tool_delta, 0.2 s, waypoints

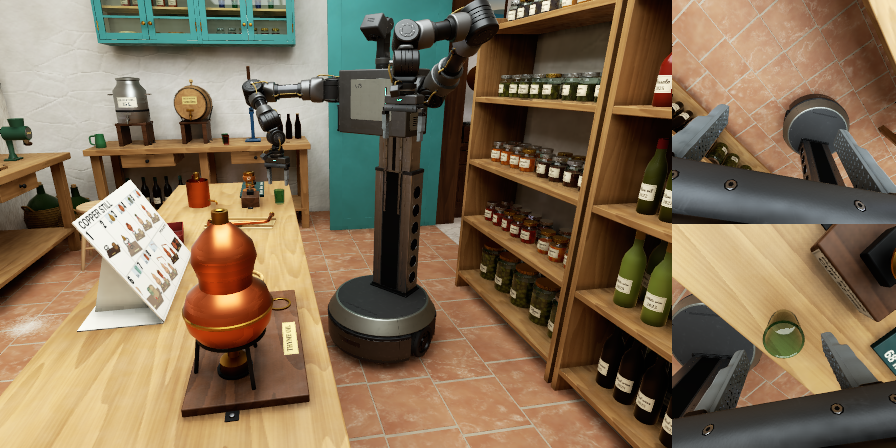R -273 439 1879, 0 100 1, -93 0 38, 76. L 202 155 1275, 0 100 0, -76 0 65, 110. Base. Camera 542, 0 33 95, 100 1 0

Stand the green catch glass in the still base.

R499500530501501500500 L500500500 B500500500
